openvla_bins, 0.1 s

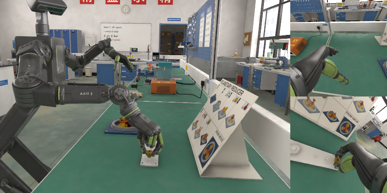R 15 190 848, -1 98 20, 95 7 -29, 18, tips 15 30 124, 24 63 125, 6 64 125, -10 41 57, -21 41 52. L -143 -179 1594, 16 93 -34, -95 5 -32, 96, tips 15 12 123, 21 -106 124, 4 -106 125, -13 -107 122, -28 -104 102. Base. Camera 399, 2 -98 -20

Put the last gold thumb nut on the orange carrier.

126 120 140 128 105 124 9 128 128 128 128 128 128 128 128 128 128 128 128 128 128 128 128 128 128 128 128 128 255 128 128 128 128 128 128 128 128 128 128 128 128 128 128 128 128 128 128
